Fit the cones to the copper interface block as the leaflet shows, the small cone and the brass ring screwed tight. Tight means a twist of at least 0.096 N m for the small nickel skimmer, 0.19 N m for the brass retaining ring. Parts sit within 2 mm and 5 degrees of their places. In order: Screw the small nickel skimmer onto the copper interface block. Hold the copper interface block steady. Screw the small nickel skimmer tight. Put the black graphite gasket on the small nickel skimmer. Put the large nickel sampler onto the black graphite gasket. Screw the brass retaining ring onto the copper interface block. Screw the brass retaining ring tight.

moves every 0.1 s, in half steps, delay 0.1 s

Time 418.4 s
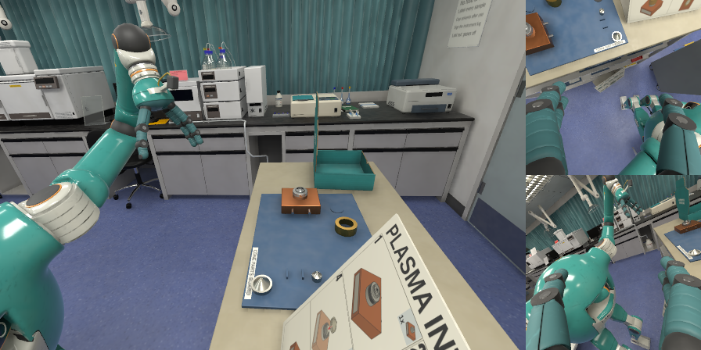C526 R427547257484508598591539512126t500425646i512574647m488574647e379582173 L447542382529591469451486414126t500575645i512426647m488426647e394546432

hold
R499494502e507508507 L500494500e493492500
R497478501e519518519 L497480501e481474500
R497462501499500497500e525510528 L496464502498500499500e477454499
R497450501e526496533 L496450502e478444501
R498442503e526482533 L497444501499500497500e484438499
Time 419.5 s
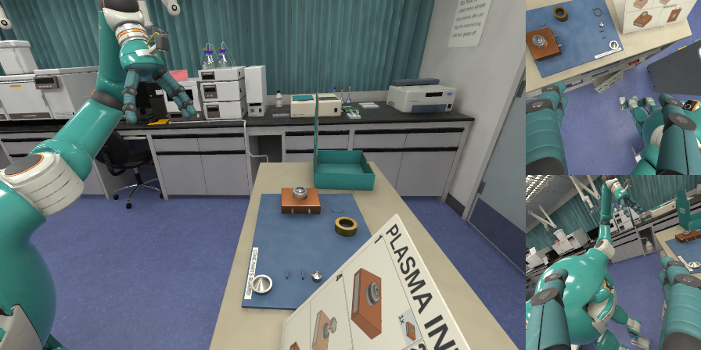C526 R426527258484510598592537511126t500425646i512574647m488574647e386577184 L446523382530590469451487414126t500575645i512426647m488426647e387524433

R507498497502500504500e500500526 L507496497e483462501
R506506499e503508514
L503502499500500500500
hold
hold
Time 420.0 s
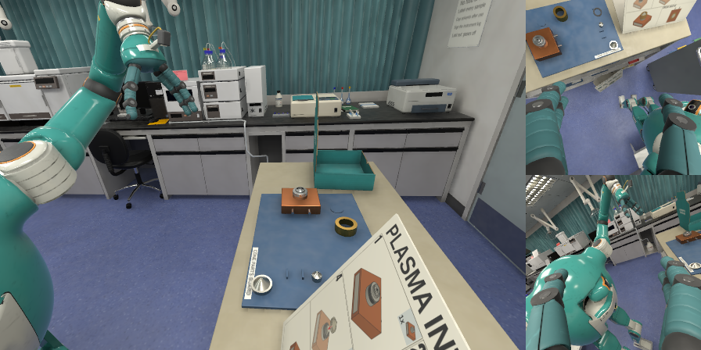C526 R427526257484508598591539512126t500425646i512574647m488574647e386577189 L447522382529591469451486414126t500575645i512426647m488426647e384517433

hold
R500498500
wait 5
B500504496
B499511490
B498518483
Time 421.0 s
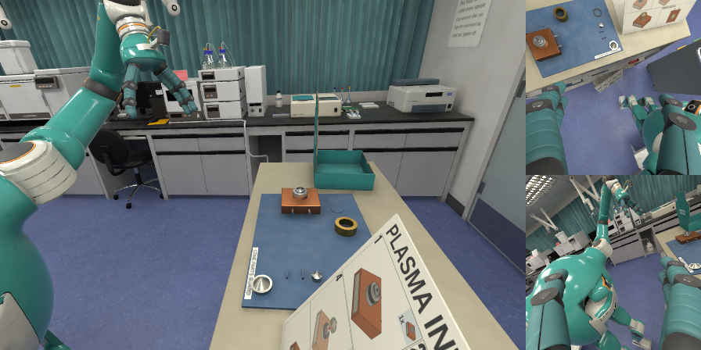C526 R427526257485508598591539511126t500425646i512574647m488574647e386576189 L447521382529591469451486414126t500575645i512426647m488426647e385517433

B498524477
B498529472
B498531469
B497533468
B497532469
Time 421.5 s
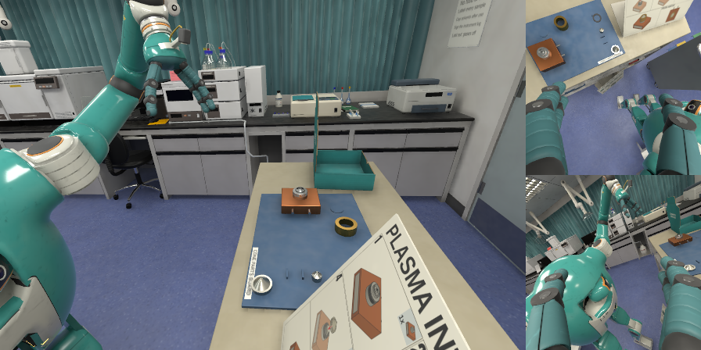C526 R426526263494508599592539503126t500425646i512574647m488574647e380576199 L458521385526591467443486419126t500575645i512426647m488426647e400517442

B498529471
B498525475
B499519481
B499513488
B499505495
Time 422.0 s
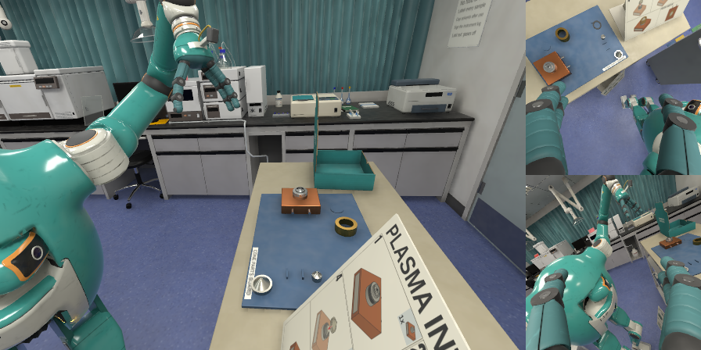C526 R426526270504508600592539493126t500425646i512574647m488574647e373576211 L470522388522591464435486425126t500575645i512426647m488426647e418517450

hold
hold
hold
hold
hold
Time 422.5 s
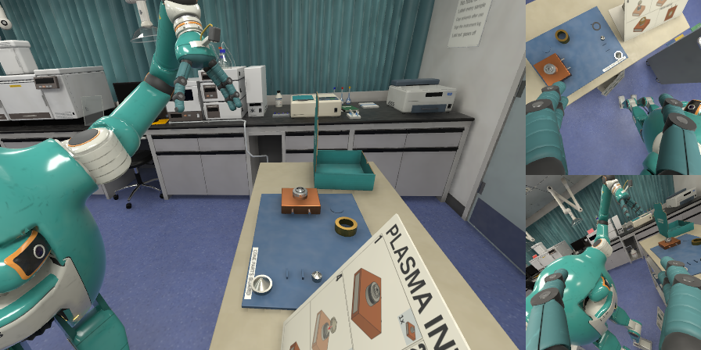C526 R426526270504508600592539493126t500425646i512574647m488574647e373576212 L471521388522591464435486426126t500575645i512426647m488426647e420517451

hold
hold
hold
hold
hold
hold
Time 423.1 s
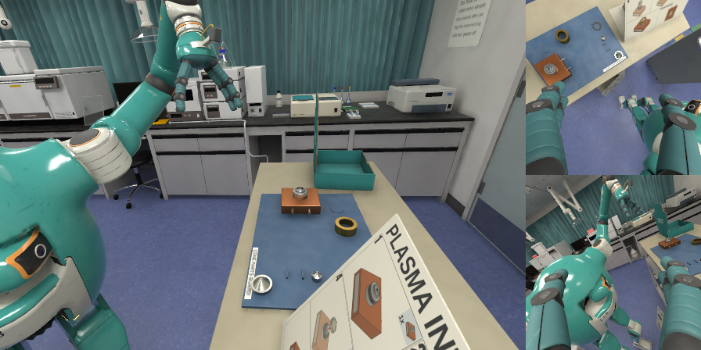C526 R426526270504508600592539493126t500425646i512574647m488574647e373576212 L471521388522591464435486426126t500575645i512426647m488426647e420517451

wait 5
L509510494498488506500t500492500i500508500m500508500
L517522487497474512500t500488500i500512500m500512500
L524534480497460517500t500489500i500511500m500511500
L529540476495450518500t500491500i500511500m500511500
L535544470493442522500t500493500i500511500m500511500
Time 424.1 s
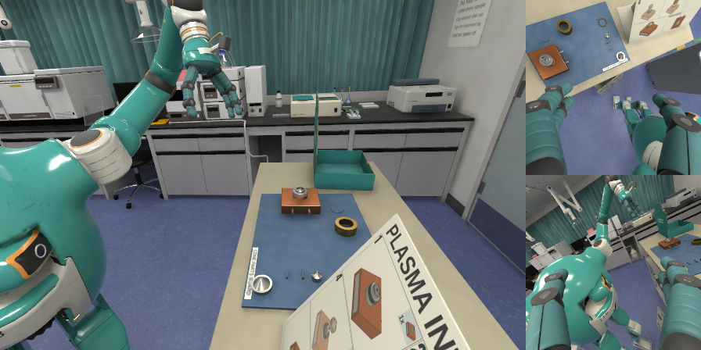C526 R426526270504508600592539493126t500425646i512574647m488574647e373576212 L474526386521592466450480416110t500564646i512437647m488437647e420514450

L539548468494436525500t500494500i500511500m500511500
L540550466494432525500t500494500i500511500m500511500
L540550466493432522500t500494500i500511498m500511498
L540550466493430522500t500493500i500511494m500511494
L541548469495430523500t500492499i500512488m500512488e553494477
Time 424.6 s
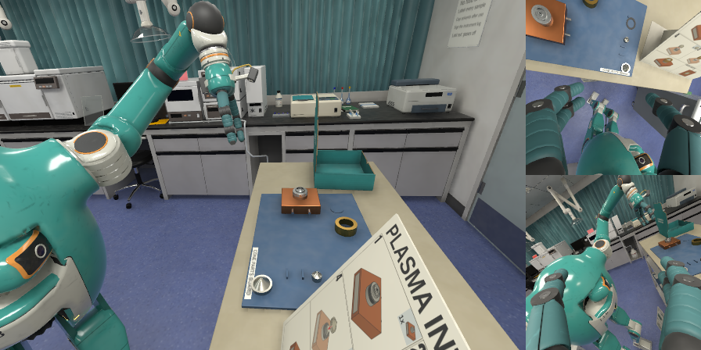C526 R426526270504508600592539493126t500425646i512574647m488574647e373576212 L485539377519594473511470405085t500555646i512453647m488453647e426507445

L541548469496430521500t500491498i500512486m500512486e560502476
L542548467496428521500t500491495i500511490m500511490e563510476
L540548466495428518500t500491491i500510494m500510494e567520476
L540550466495430518500t500490488i500510498m500510498
L541548469498430518500t500489488i500506499m500506499
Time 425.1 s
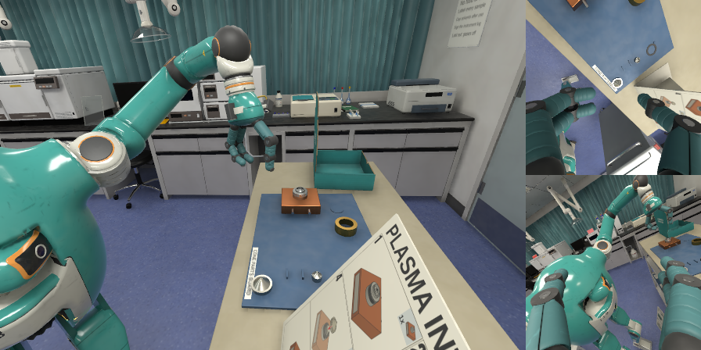C526 R426526270504508600592539493126t500425646i512574647m488574647e373576212 L496552368515597480573476436053t500541641i512471631m488471631e443509438

L541552469498428518500t500490492i500504500m500504500
L542552467499428516500t500493496i500502500m500502500
L542554467500428514500t500494499
L540556466500426514500t500495500
L540558466503426514500t500495500
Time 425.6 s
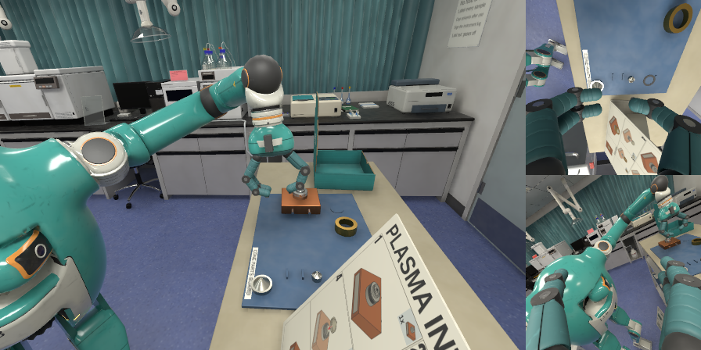C526 R426526270505508600592539493126t500425646i512574647m488574647e373576212 L507566360510599486599490496032t500527629i512478631m488478631e465530429

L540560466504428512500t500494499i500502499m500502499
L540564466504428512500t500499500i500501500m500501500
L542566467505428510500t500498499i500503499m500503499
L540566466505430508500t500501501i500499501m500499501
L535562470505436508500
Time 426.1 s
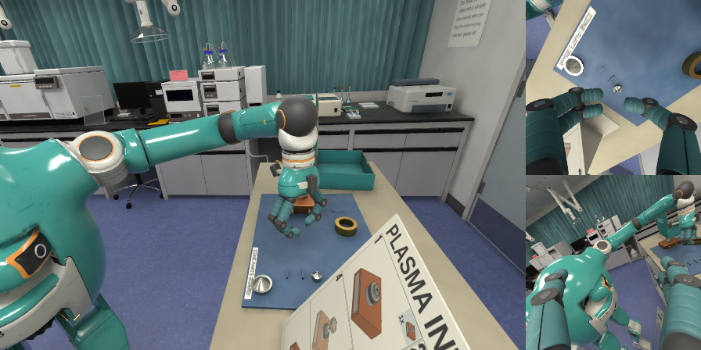C526 R426526270504508600592539493126t500425646i512574647m488574647e373576212 L518584351504600495580500560025t500522629i512480630m488480630e478545415

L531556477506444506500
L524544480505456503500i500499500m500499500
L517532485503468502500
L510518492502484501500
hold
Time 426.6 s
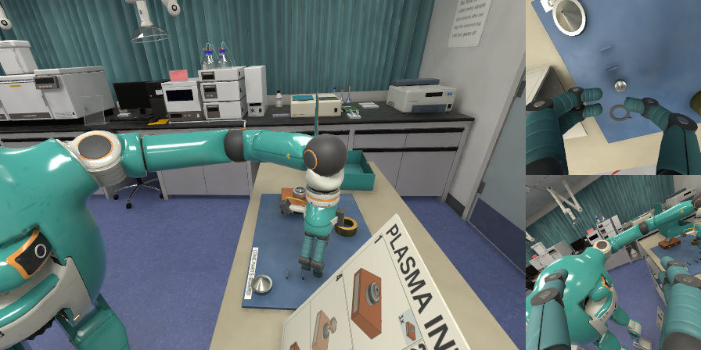C526 R426526270504508600592539493126t500425646i512574647m488574647e373576212 L526597344500600500543500590027t500522630i512478631m488479631e482553404

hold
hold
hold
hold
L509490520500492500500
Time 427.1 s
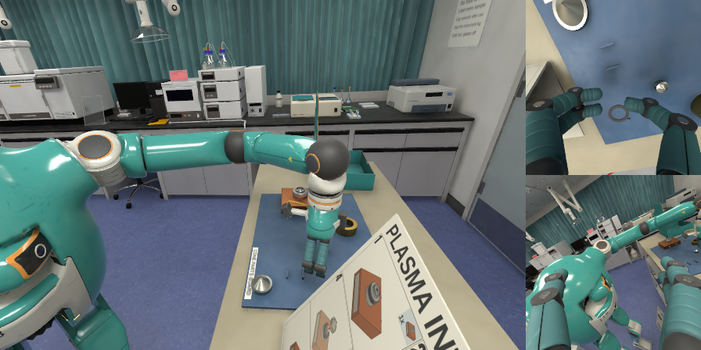C526 R426526270504508600592539493126t500425646i512574647m488574647e373576212 L526598344500600500542500591027t500522630i512478631m488478631e483553403

L517480544500486500500
L527486569500480500500
L532500584500476500500
L529510578500476500500
L521514556500482500500
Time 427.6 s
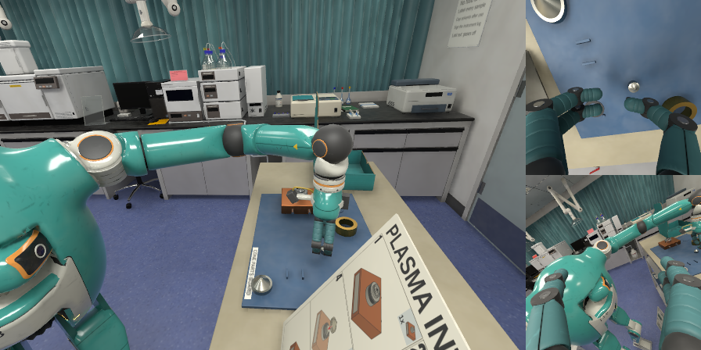C526 R426526270505508600592539493126t500425646i512574647m488574647e373576212 L532595358500600500528500596027t500522630i512478631m488478631e480550410

L511510528
hold
hold
hold
L499526497
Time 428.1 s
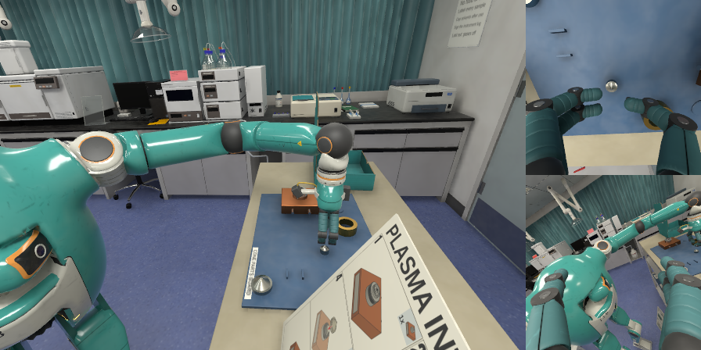C526 R426526270505508600592539493126t500425646i512574647m488574647e373576212 L534597365500600500521500598027t500522630i512478631m488478631e478549414

L499548494500498500500
L498552496
L498540499t500495500i500504500m500504500
L500530500t500492500i500508500m500508500
L500520500t500496498i500503499m500503499
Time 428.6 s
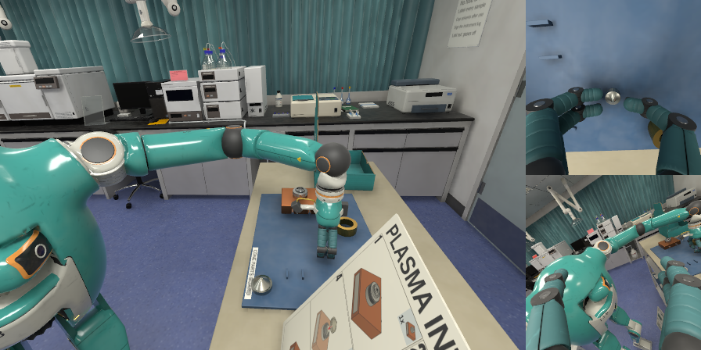C526 R426526270504508600592539493126t500425646i512574647m488574647e373576212 L534608365500600500520500598023t500520630i512480631m488480631e478553414

L500512500t500499500i500503500m500503500
L500504500t500503500i500505500m500505500
Lt500503501i500505500m500505500
Li500505500m500505500
Lt500494497i500503498m500503498
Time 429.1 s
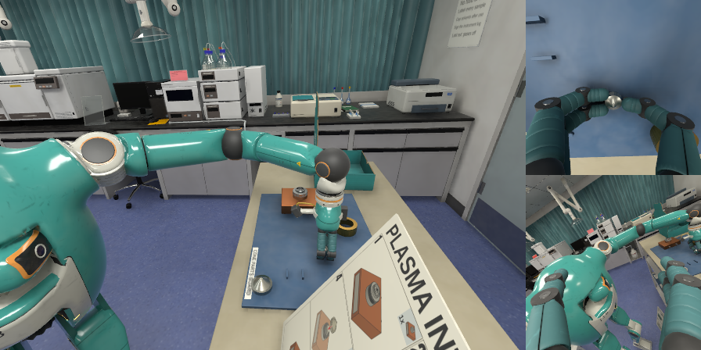C526 R426526270504508600592539493126t500425646i512574647m488574647e373576212 L534610365500600500520500598015t500520629i512487631m488487631e478554414

Lt500487493i500507495m500507495
Lt500483490i500510493m500510493
Lt500486492i500511493m500511493
Lt500485492i500514492m500513492
hold
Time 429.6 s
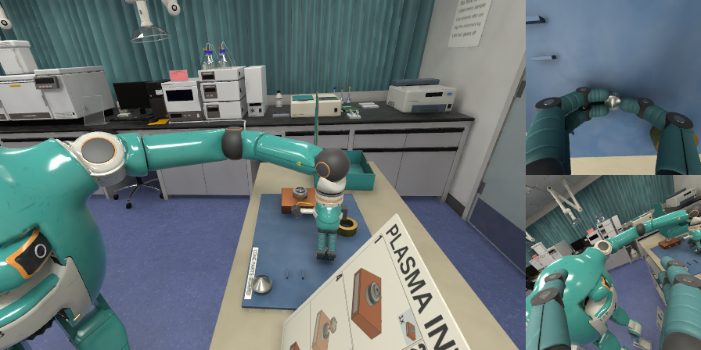C526 R426526270504508600592539493126t500425646i512574647m488574647e373576212 L534610365500600500520500598012t500516628i512487630m488487630e478554414

L500498500
L500486500t500486492
L498472506500496500500
L494460536500482500500
L488454571500466500500
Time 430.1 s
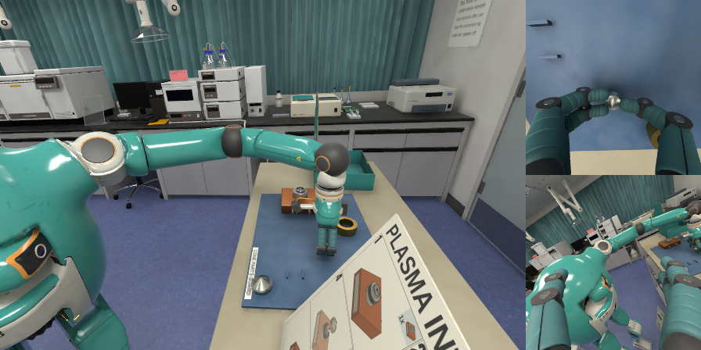C526 R426526270504508600592539493126t500425646i512574647m488574647e373576212 L534606366500600500517500599012t500516628i512487631m488487630e478553414

L486454597500458500500t500487494i500513493m500513493
L483456610502454501500
L481458616501454503500
L481460616499454502500i500513492
L482462614500454500500m500512492
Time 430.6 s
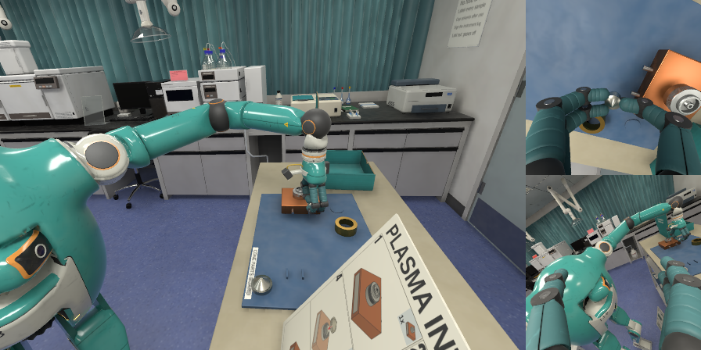C526 R426526270505508600592539493126t500425646i512574647m488574647e373576212 L530594394500600500476500597012t500516629i512487631m488487631e467538430

L483468610502454501500
L487480589502460501500t500489494i500512493m500512493
L491490563500468500500
L495496535500482500500m500511493
L498498511
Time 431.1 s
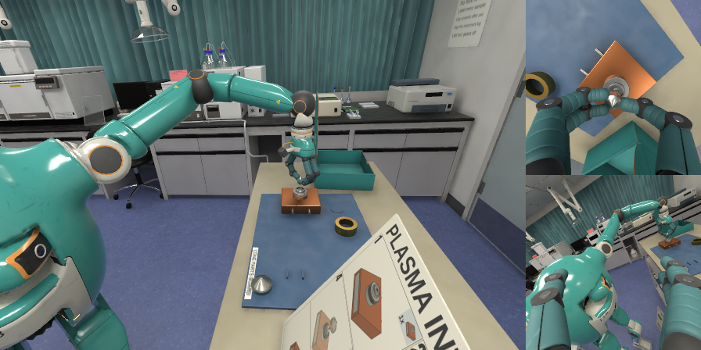C526 R426526270505508600592539493126t500425646i512574647m488574647e373576212 L526588418500600500443500582012t500516629i512487631m488487631e455518435

hold
hold
L500518500500498500500
L500536500
L500534500
L500520500
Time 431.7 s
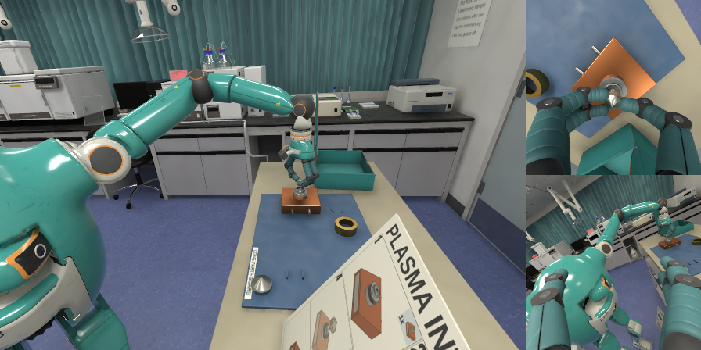C526 R426526270504508600592539493126t500425646i512574647m488574647e373576212 L526591418500600500442500582012t500516629i512487631m488487631e455518435

L500514500
L500512500
L498508499
L497506501501508503500
L497506501501550503500
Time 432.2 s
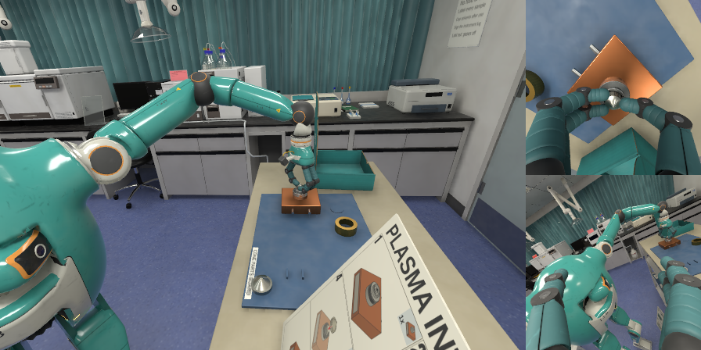C526 R426526270504508600592539493126t500425646i512574647m488574647e373576212 L526595418501600500442501582012t500516629i512487631m488487631e455519435

L497506501500594500500
L497506501500616500500
L499506502500620500500
L500506500500622500500t500488494i500512493m500512493
L500506500500622500500
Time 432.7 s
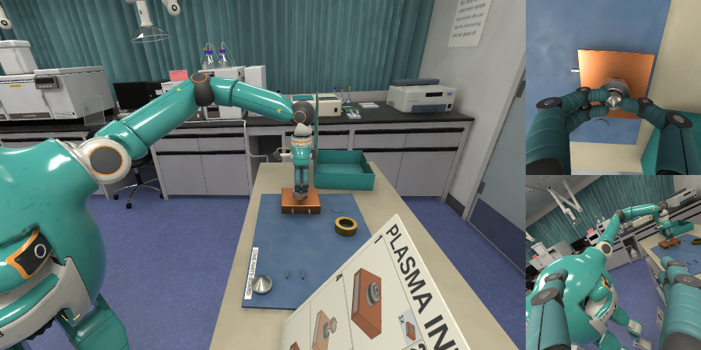C526 R426526270505508600592539493126t500425646i512574647m488574647e373576212 L526595418500600500518500598012t500516629i512487630m488487630e455520435

L500506500500622500500
L500506500500622500500
L500506500499622497500
L500506500499622497500
L500506500500620500500
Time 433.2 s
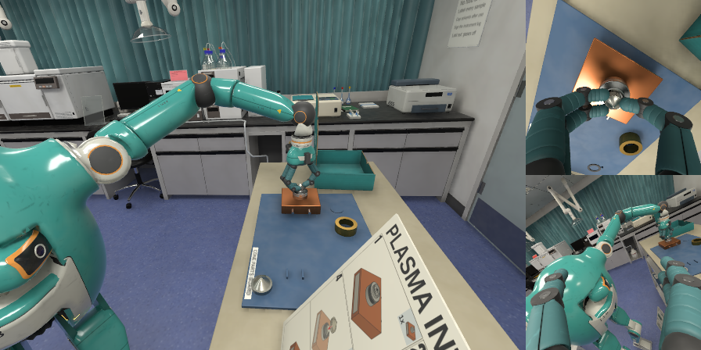C526 R426526270504508600592539493126t500425646i512574647m488574647e373576212 L526595418500600500599500515012t500517629i512487630m488487630e455520435

L501506498500622500500
L501506498498622499500
L501506498498622499500
L499506497498622499500
L499506497498620499500
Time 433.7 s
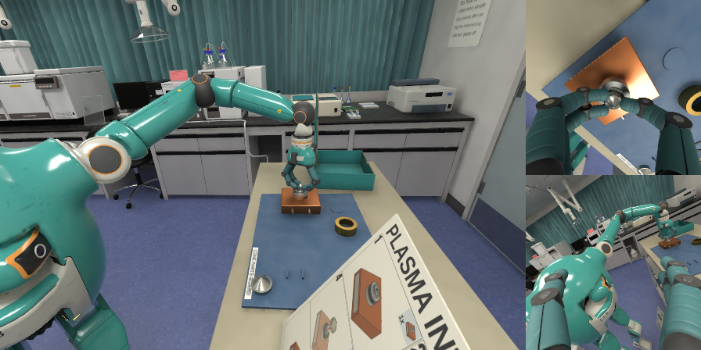C526 R426526270504508600592539493126t500425646i512574647m488574647e373576212 L526595418500600501565501424012t500517629i512487630m488487630e456521435

L499506497498620499500
L499506497498622499500
L499506497497620501500
L499506497497620501500
L497506498497622501500
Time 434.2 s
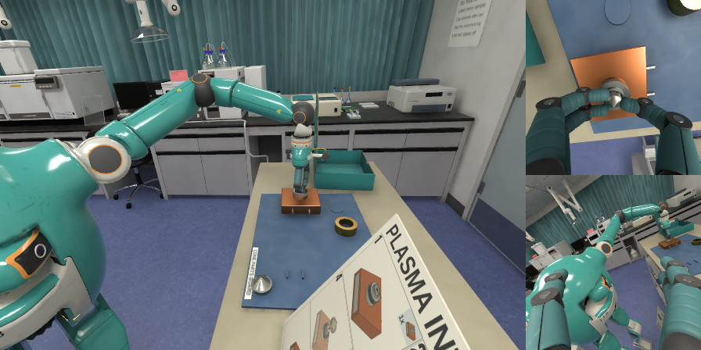C526 R426526270504508600592539493126t500425646i512574647m488574647e373576212 L526595418500600501460501408012t500516629i512487630m488487630e456520435

L497506498498614499500
L497506498500570500500
L497506498499528502500
hold
hold
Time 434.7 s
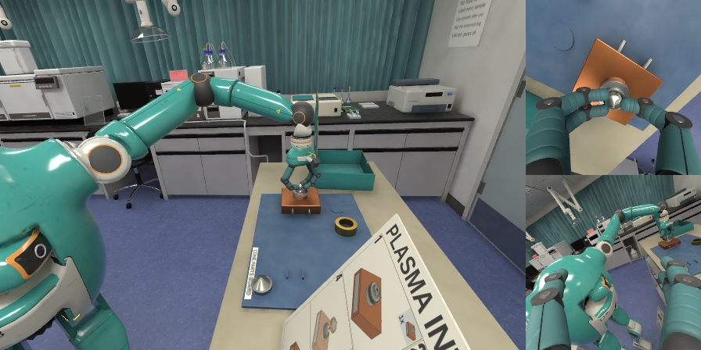C526 R426526270505508600592539493126t500425646i512574647m488574647e373576212 L526595418501600501408501462012t500516629i512487630m488487630e455520435

Lt500490495i500510494m500510494
Lt500497498i500504498m500503498
Lt500501500i500499500m500499500
Lt500502500i500498500m500498500
Lt500504500i500497500m500497500
Lt500504500i500497500m500497500
Li500497500m500497500
Lt500501500i500497500
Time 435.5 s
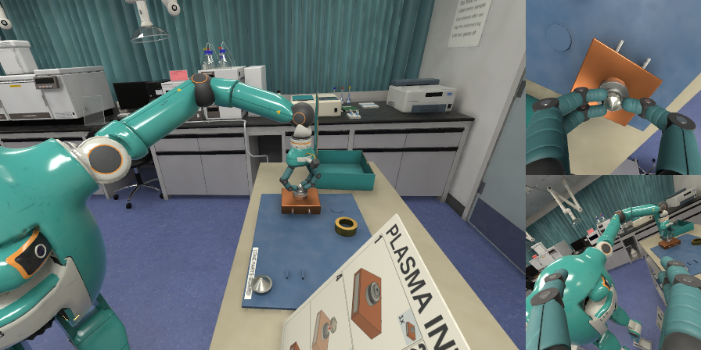C526 R426526270504508600592539493126t500425646i512574647m488574647e373576212 L526596418500600500407500462018t500520629i512484630m488484630e455520435

Lm500498500
hold
L502500501500492500500m500498501
L503500499500450500500i500499501
L501498498502406501500i500500501m500500501
L500500500502384501500
